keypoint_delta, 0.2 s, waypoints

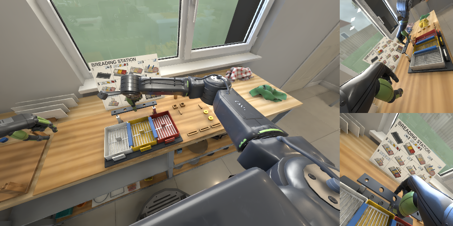R -185 425 422, -1 100 1, -35 -1 94, 13, tips 15 27 124, 15 65 125, 7 45 63, -10 42 57, -22 41 52. L -474 390 235, 14 97 21, -55 25 -80, 9, tips 15 -30 125, 16 -64 125, 6 -43 74, -10 -40 66, -21 -39 60. Base. Camera 1370, 0 75 66, 100 0 0

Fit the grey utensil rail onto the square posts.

R499505502497500512507500487t500507499i501493499m500500500r500500500l501500500 L500500500503499504498501497i500500500m500500499r500500500l500500500 B500500500
